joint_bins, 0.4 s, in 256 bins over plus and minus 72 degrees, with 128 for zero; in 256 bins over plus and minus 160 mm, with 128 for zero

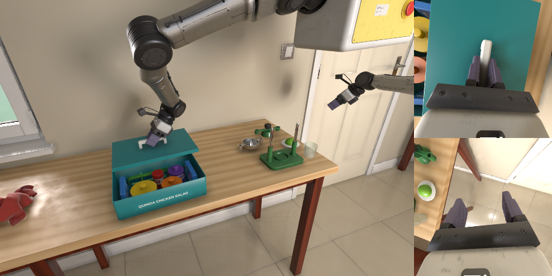R joints -43 14 17 124 43 -49 147, 237 -342 161, 61 21 -77, 32 -95 0, 70. L joints 44 70 -95 93 29 -71 -40, 351 590 150, 5 65 -76, 100 -8 0, 16. Torso joints 581. Base. Camera -473 706 568, 81 -36 -46, -43 -90 -5

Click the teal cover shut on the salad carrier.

128 128 128 128 128 128 128 190 123 133 127 134 124 130 134 25 128 128 128 128
